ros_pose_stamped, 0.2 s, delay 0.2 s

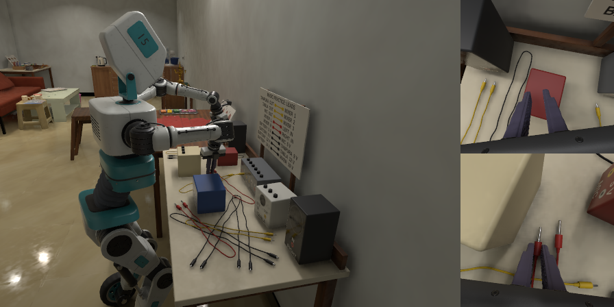R 491 49 18, 3 26 -97, 99 -11 0, 14. L 662 165 164, 34 0 -94, 0 -100 0, 23. Base. Camera -242 -1194 696, 53 76 -36, 83 -56 4
right_pose: {position: {x: 0.4913, y: 0.0489, z: 0.0179}, orientation: {x: -0.739, y: -0.661, z: -0.098, w: 0.087}}
right_gripper: {position: 0.0145}
left_pose: {position: {x: 0.6624, y: 0.1650, z: 0.1637}, orientation: {x: -0.985, y: -0.002, z: -0.174, w: 0.000}}
left_gripper: {position: 0.0232}
base: {forward: 0.0000, left: 0.0000, turn_left: 0.000}

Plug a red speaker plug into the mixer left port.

right_pose: {position: {x: 0.4809, y: 0.0049, z: 0.0808}, orientation: {x: -0.824, y: -0.551, z: -0.110, w: 0.072}}
right_gripper: {position: 0.0075}
left_pose: {position: {x: 0.6595, y: 0.1592, z: 0.1608}, orientation: {x: -0.985, y: -0.002, z: -0.174, w: 0.000}}
base: {forward: 0.0000, left: -0.0001, turn_left: 0.000}
